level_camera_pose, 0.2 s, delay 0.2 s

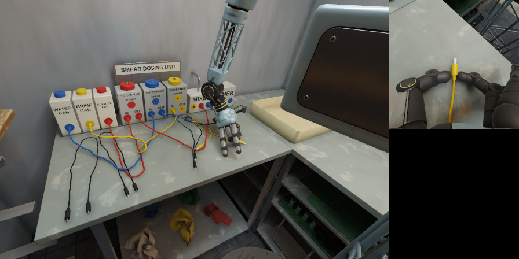R 245 524 687, 52 80 -31, -38 -11 -92, 13, tips 0 -20 157, 30 125 157, 0 17 160, -30 125 156. Camera 1332, 4 56 83, 100 -7 0
R561631422552580469462489408013t500500500i500500500m500500500r500500500

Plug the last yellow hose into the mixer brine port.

R561632421552579469462488408009t500502501m500499500
